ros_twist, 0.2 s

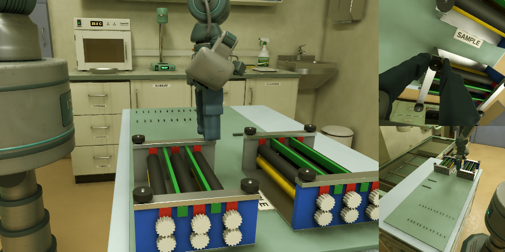R 481 -366 114, 1 -12 -99, 2 -99 12, 24. Base. Camera 296 -905 296, 24 93 -28, 97 -25 1

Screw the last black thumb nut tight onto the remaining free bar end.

twist: {linear: {x: -0.009, y: 0.001, z: -0.001}, angular: {x: 0.00, y: 0.01, z: -0.78}}
gripper: {position: 0.035}
cmd_vel: {linear: {x: 0.000, y: 0.000}, angular: {z: 0.00}}
